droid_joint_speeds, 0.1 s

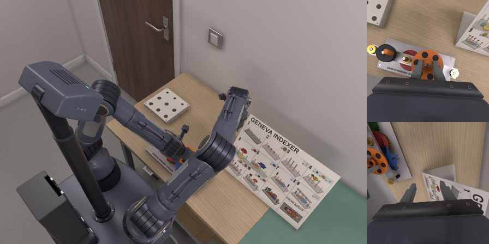R joints -5 40 15 72 -30 77 -55, 553 -139 222, 0 0 -100, 99 -16 0, 62. L joints -70 43 -21 115 -45 35 101, 380 -47 142, 48 11 -87, 21 -98 -1, 26. Torso joints 518. Base. Camera -132 -559 1292, 43 44 -79, 72 -69 0

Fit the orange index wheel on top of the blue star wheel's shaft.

[0.00, 0.00, 0.00, 0.00, 0.00, 0.00, 0.00, 0.44, -0.01, 0.05, -0.02, 0.01, -0.02, -0.05, 0.04, 1.00, 0.000, 0.000, 0.000, 0.00]
